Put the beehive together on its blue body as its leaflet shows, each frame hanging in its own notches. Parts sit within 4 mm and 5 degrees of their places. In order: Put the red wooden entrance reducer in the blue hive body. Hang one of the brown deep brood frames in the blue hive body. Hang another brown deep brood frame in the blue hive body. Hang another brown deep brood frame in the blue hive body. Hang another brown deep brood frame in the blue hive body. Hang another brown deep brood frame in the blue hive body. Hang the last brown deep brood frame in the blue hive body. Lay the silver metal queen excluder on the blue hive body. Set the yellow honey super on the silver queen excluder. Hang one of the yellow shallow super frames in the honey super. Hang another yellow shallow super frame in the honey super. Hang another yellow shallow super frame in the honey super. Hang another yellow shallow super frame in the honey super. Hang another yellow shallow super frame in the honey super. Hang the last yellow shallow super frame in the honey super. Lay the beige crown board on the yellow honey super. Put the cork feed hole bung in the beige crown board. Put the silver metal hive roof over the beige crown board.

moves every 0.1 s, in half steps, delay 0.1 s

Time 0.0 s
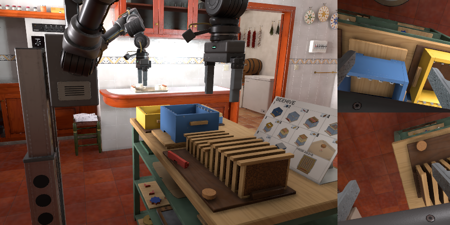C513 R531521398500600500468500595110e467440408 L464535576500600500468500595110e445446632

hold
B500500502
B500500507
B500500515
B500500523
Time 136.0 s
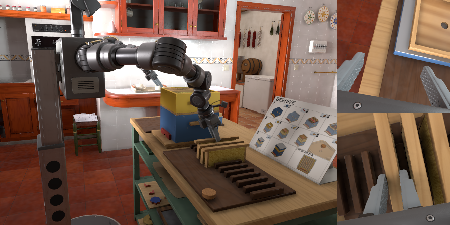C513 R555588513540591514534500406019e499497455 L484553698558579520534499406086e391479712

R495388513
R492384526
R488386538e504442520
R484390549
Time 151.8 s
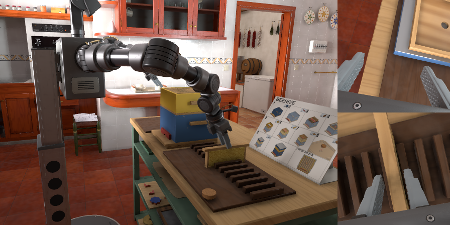C513 R561591494540590514534500406031e493499447 L484553698558579520534499406086e391479712

R498500501
R498500501500500500469
hold
hold
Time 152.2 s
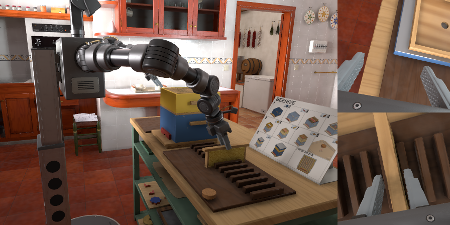C513 R561591494541590514534500406031e493499447 L484553698558579520534498406086e391479712

hold
hold
hold
R500496500
R500482500
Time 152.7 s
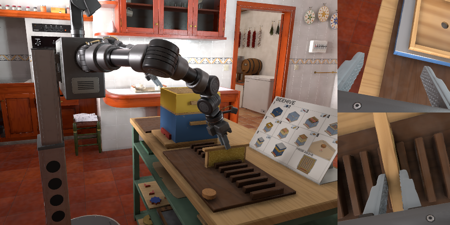C513 R561591494541590515534500406019e493499447 L484553698558579520534499406086e391479712

R500460500
R499428503
R497402508
R491392524
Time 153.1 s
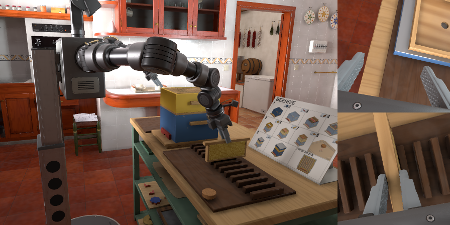C513 R561579495541590515534500406019e491496445 L484553698558579520534499406086e391479712

R486394541
R480404559
R478408569e521450532
R478412573
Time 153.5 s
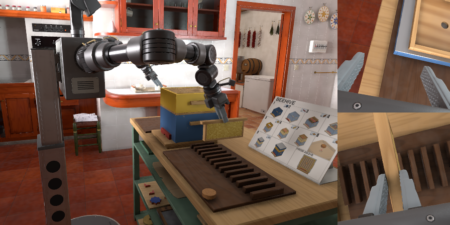C513 R558562503541590515534500406019e491491446 L484553698558579520534499406086e391479712

R476412574
R474414575
R474412575e519434553
R476414574e513420558
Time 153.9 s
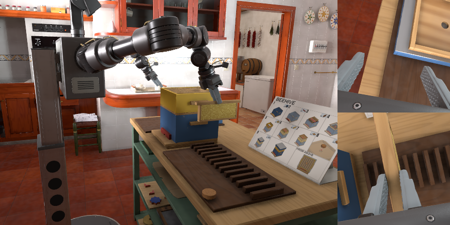C513 R553543519541590515534500406019e497478456 L484553698558579520534499406086e391479712

R476412574e504410559
R474412575e497406563
R472416576e492408567
R469430584e495422572
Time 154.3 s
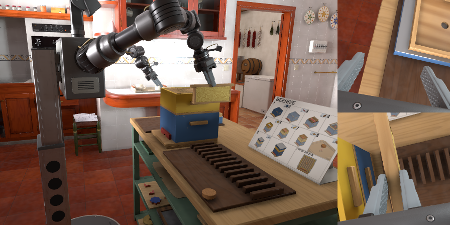C513 R549528532541590514534500406019e497465465 L484553698558579520534499406086e391479712

R464448592
R459472601e503448586
R459490601e500450590
R460502592e500460583
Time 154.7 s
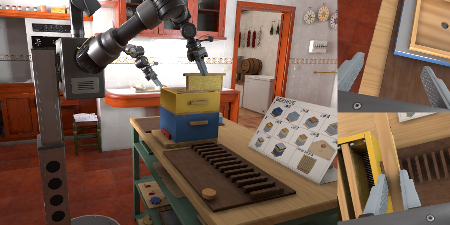C513 R542519550541590514533500406019e497451480 L484553698558579520534499406086e391479712

R465504579
R473504558
R484502538
hold
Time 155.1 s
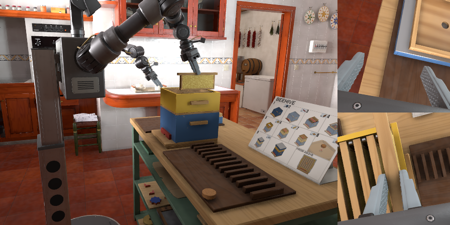C513 R535520564541590514534500406019e497445495 L483553698558579520534498406086e391479712

R498500505
hold
hold
hold
R500514500498500501500
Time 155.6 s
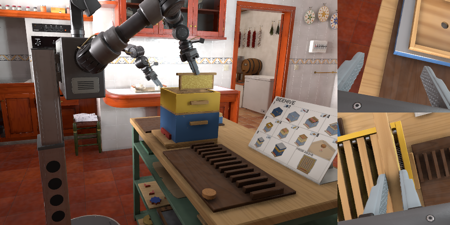C513 R535520566540590515534500406019e497445497 L484553698558579520534499406086e391479712

R500534500499498503500
R500560500
R500578500
R502580499e525538511
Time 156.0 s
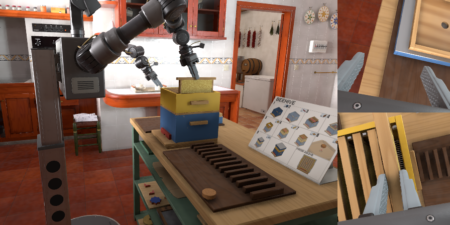C513 R535528566539591514535500406019e500448498 L483553698558579520534498406086e391479712

R500572500
R497554499
R496542500
R499530498
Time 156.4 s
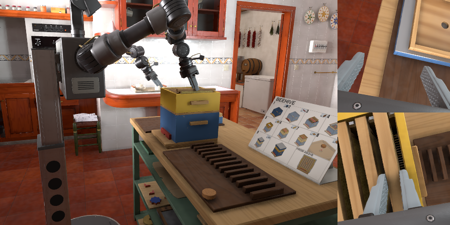C513 R535541566539591515535500406019e504456499 L484553698558579520534498406086e391479712

R500526500500500500515
R500516500500500500504
hold
hold
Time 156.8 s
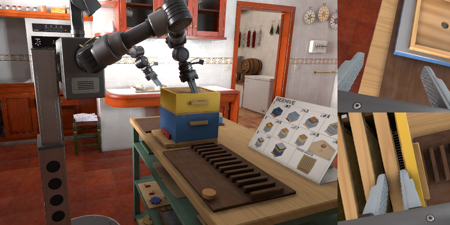C513 R535546566539591515535500406023e506459500 L484553698558579520534498406086e391479712

hold
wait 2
R502500495
R503500492
hold
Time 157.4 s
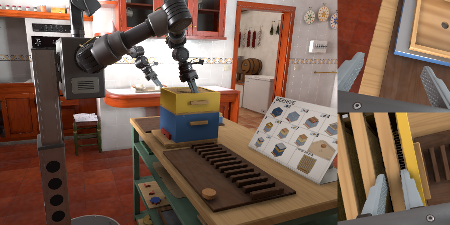C513 R535546566539591515535500406022e506459500 L483553698558579520534498406086e391479712

R503500492
hold
hold
R501500497
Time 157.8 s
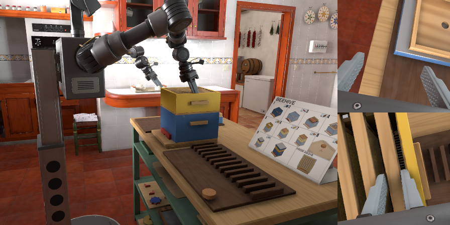C513 R535546566539591515535500406022e506459499 L483553698558579520534498406086e391479712

R500500500
hold
hold
hold
R501488497
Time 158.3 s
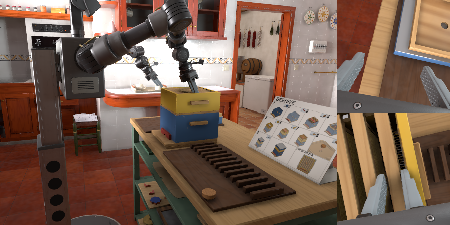C513 R535546566539591515535500406023e506459500 L484553698558579520534498406086e391479712

R501476497
R501460497
R499454498
R497458499
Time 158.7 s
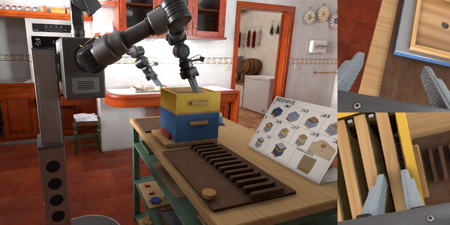C513 R535540566539591515534500406023e504456498 L484553698558579520534499406086e391479712

R498472501e487478501
R500486500
hold
hold
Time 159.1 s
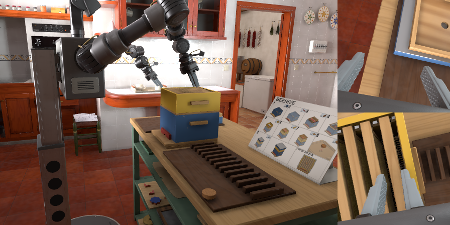C513 R535536566539591514534500406023e502453498 L484553698558579520534498406086e391479712

hold
B500500498
B500500489
B500500472
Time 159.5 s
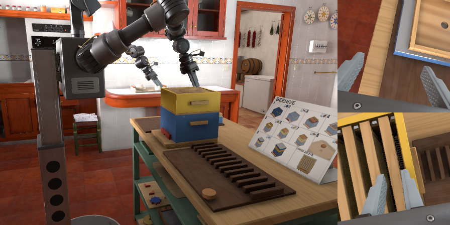C513 R535536564540591514534500406023e502453497 L485553697559579519533498406086e393479712

R501500497 L503500497 B500500454
B500500441
R502502490500502500500 L505498491 B500500439
B500500444
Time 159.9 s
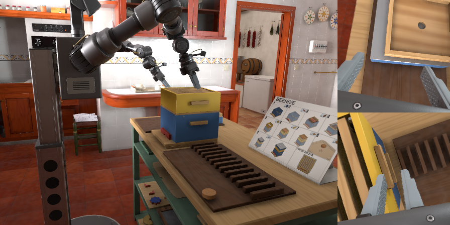C513 R535536544541591509521500402023e495453484 L502554682561579512521498402086e409479709

R496498502500500500500 B500500460
L497500508 B500500480
R498498510 L496500511
hold
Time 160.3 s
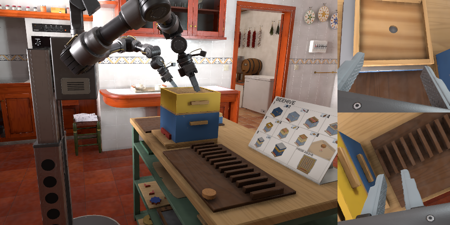C513 R532536528542591505511500401023e485453470 L513553669561579506511499401086e427479704

L497500503
hold
R500500496
hold
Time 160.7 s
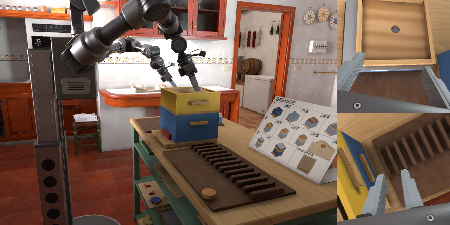C513 R532536529542591505511500401023e485453471 L513553670561579506512498401086e426479704

hold
hold
R500510485499498503539 L511512506500498500500
R501522462500498504500 L526526510503494501500
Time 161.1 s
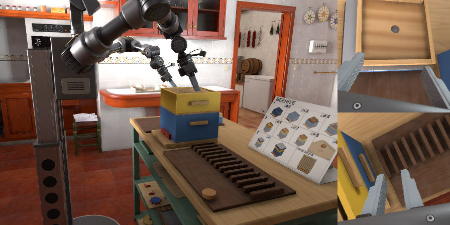C513 R532536528541591505512500401027e485453470 L513554670561579506512498401086e427479704

R500538432499496507500 L547548516505488502500
R502550411498494510500 L564564520507484501500
R504558400497494512500 L572576525507482501500
R504560400498494514500e485560421 L574578528507480501500
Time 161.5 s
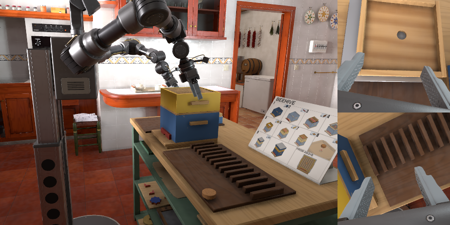C513 R533545513535593505515499401062e483461457 L524565674559579515521502402086e437486698

R499560400498494514500e481562423 L574580533507480501500
R498558398497492512500 L571578532506482499500
R500558397497492512500 L562570527504488500500
R500558397497494512500e477560443 L549560522504492500500
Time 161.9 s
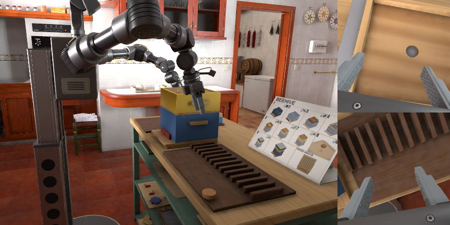C513 R533557493527596505520499402062e479472443 L538580680556579524532506406086e449497688

R500556397497494512500 L535544515
R498558398497494512500 L523530512
R499556400497494512500 L511512506
R499556400497494512500e483540472
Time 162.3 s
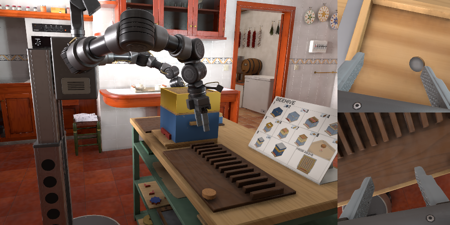C513 R533567475519598504524499403062e476480436 L543587682556579526534508406086e453502683

R501556399496494511500e488540479 L500500500
R500560397497492512500
R501558399497492512500 L500500500
R501558399497494512500e503540497
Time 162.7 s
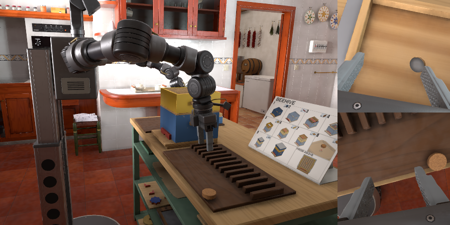C513 R533578455510599503529500404062e473488432 L544587682556579526534508406086e453502683

R502558401496494511500
R502560405496494511500
R502564425497494508500e521542517
R501566449496496506500
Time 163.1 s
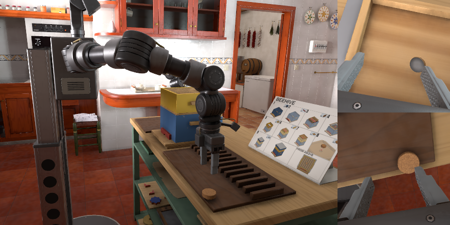C513 R533590436502600501533500406062e475495432 L543587682556579526534508406086e453502683

R499558474
R500540491
R499520498
hold
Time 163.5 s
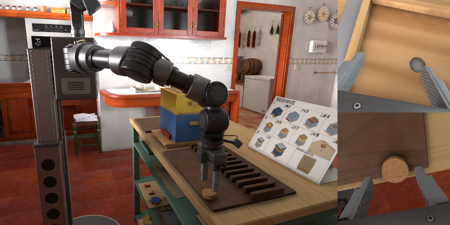C513 R533601431500600500534500406062e479503436 L544587682556579526534508406086e453502683

hold
hold
hold
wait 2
L499500503
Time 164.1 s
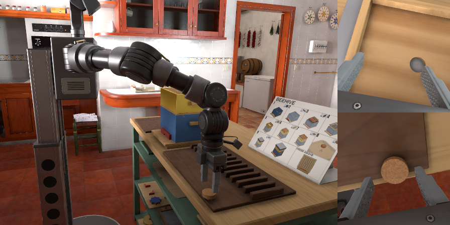C513 R533601431500600500534500406062e478503436 L544587682556579526534507406086e453502683

hold
hold
hold
L508510503
L515522504499500498500
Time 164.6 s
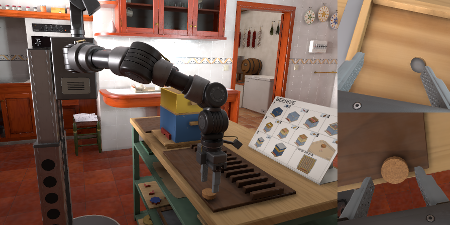C513 R533601431500600500534500406062e478503436 L543587682556579526534507406086e453502683

L520528506
L518528507
L517524508
L512520508500500500524
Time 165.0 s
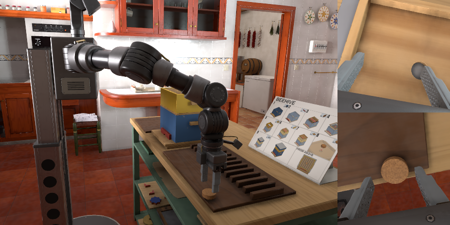C513 R533601431500600500534500406062e478503436 L547593684556579526534507406086e456508679

L509512505
hold
hold
hold
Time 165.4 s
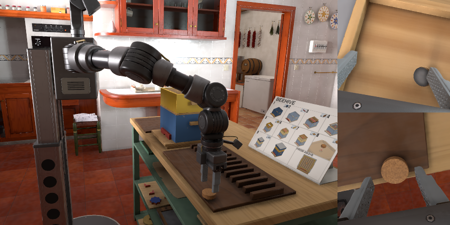C513 R533601431500600500534500406062e478503436 L549595685556578526534507406106e456509678

hold
L500498500
L500488500
L500474500
L500448500
L500428500e497446512
